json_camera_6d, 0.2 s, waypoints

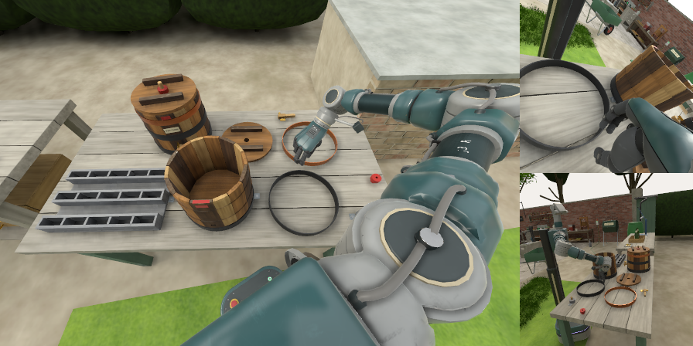R 170 -55 700, -3 54 84, -75 55 -38, 29, tips 15 24 124, 24 69 125, 6 69 126, -10 41 66, -21 39 60. Base. Head -31 58. Camera 662, 0 -53 -85
{"arm": {"position": [0.170, -0.055, 0.700], "rotation": [0.663, 0.643, -0.384, -0.748, 0.546, -0.378], "gripper": 0.029, "thumb": [0.015, 0.024, 0.124], "index": [0.024, 0.069, 0.125], "middle": [0.006, 0.069, 0.126], "ring": [-0.010, 0.041, 0.066], "little": [-0.021, 0.039, 0.060]}, "base": [0.000, 0.000, 0.000], "head": [-0.548, 1.008]}

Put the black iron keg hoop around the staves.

{"arm": {"position": [0.170, -0.046, 0.716], "rotation": [0.663, 0.644, -0.382, -0.748, 0.546, -0.378], "gripper": 0.030, "thumb": [0.015, 0.024, 0.124], "index": [0.024, 0.069, 0.125], "middle": [0.006, 0.069, 0.125], "ring": [-0.010, 0.041, 0.066], "little": [-0.021, 0.039, 0.060]}, "base": [0.000, 0.000, 0.000], "head": [-0.548, 1.008]}
